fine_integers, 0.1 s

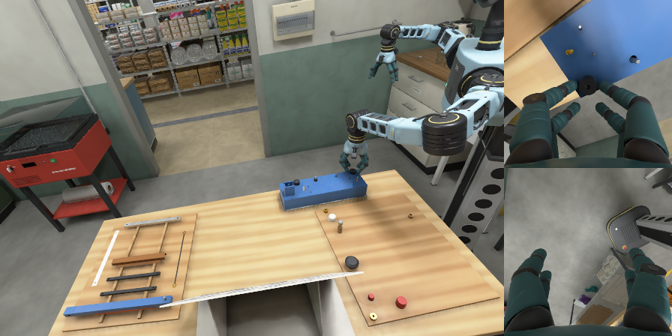R 362 -340 239, 0 0 -100, -87 50 0, 112, tips 19 -66 131, 19 66 131, -19 66 131, -19 -66 131. L 417 281 83, -1 0 -100, 100 4 -1, 28, tips 18 22 131, 19 -23 131, -19 -19 130, -19 19 130. Base. Camera 361 1186 770, 41 -69 -60, -90 -41 -14
36181,-34047,23913,15706,-27175,-42,11170,1857,-6587,13115,1857,6574,13119,-1857,6570,13121,-1857,-6571,13121,41736,28082,8306,-21782,-22615,122,2829,1825,2193,13054,1857,-2256,13082,-1857,-1921,12997,-1857,1940,13008,0,0,0

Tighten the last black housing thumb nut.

36208,-34048,23900,15704,-27174,-43,11170,1857,-6583,13117,1857,6567,13123,-1857,6567,13123,-1857,-6567,13123,42940,28533,8362,-12760,-28750,87,2864,1827,2246,13052,1857,-2323,13075,-1857,-2149,13065,-1857,2220,13099,7,-14,-4
